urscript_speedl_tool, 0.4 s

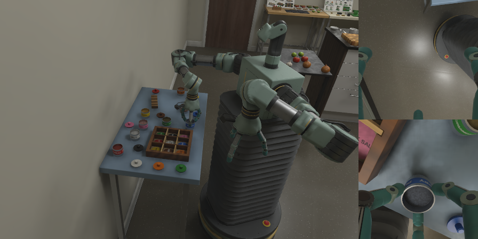R 97 863 1245, 0 100 0, 6 0 100, 47, tips 0 -31 147, 27 15 146, -27 16 146. L 259 643 762, 0 100 0, -29 0 96, 142, tips 0 82 147, 71 -41 147, -71 -41 147. Base. Camera 908, 2 57 82, 100 -4 0

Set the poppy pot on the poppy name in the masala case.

speedl(in_tool([0.005, -0.030, -0.081, 0.01, 0.00, -0.01]), a=5) # right
rq_move(202) # right
set_thumb([0.000, 0.028, -0.011]) # right
set_index([-0.034, -0.020, -0.015]) # right
set_middle([0.034, -0.020, -0.015]) # right
speedl(in_tool([0.000, 0.000, 0.000, 0.00, 0.00, 0.00]), a=5) # left
rq_move(0) # left
set_thumb([0.000, 0.000, 0.000]) # left
set_index([0.000, 0.000, 0.000]) # left
set_middle([0.000, 0.000, 0.000]) # left
set_base([0.000, 0.000, 0.000])
